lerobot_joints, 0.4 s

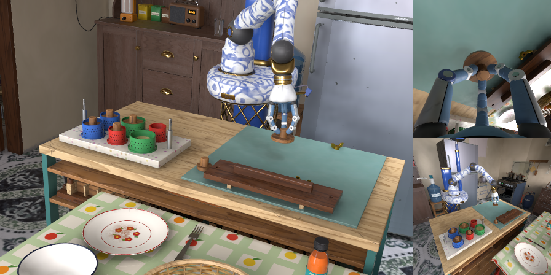R joints -55 49 -30 83 37 45 -1, 529 367 120, 13 17 -98, 96 21 17, 21, tips 0 -18 147, 17 10 147, -16 9 146. Torso joints 566. Base. Camera 2034 784 698, -84 -39 -38, -44 90 6
{"j1.pos": -55.5, "j2.pos": 49.2, "j3.pos": -29.9, "j4.pos": 82.7, "j5.pos": 37.3, "j6.pos": 45.3, "j7.pos": -1.1, "grip.pos": 15, "thumb_x.pos": 0.0, "thumb_y.pos": -17.6, "thumb_z.pos": 146.9, "index_x.pos": 16.5, "index_y.pos": 9.8, "index_z.pos": 146.9, "middle_x.pos": -16.1, "middle_y.pos": 9.4, "middle_z.pos": 146.4, "t1.pos": 566.5, "forward.pos": 0.0, "left.pos": 0.0, "turn_left.pos": 0.0}

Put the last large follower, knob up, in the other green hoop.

{"j1.pos": -43.8, "j2.pos": 46.0, "j3.pos": -30.4, "j4.pos": 84.4, "j5.pos": 37.3, "j6.pos": 48.2, "j7.pos": -10.7, "grip.pos": 4, "thumb_x.pos": 0.0, "thumb_y.pos": -9.7, "thumb_z.pos": 142.9, "index_x.pos": 7.5, "index_y.pos": 2.8, "index_z.pos": 141.9, "middle_x.pos": -8.1, "middle_y.pos": 4.4, "middle_z.pos": 142.4, "t1.pos": 566.4, "forward.pos": 0.0, "left.pos": 0.0, "turn_left.pos": 0.0}
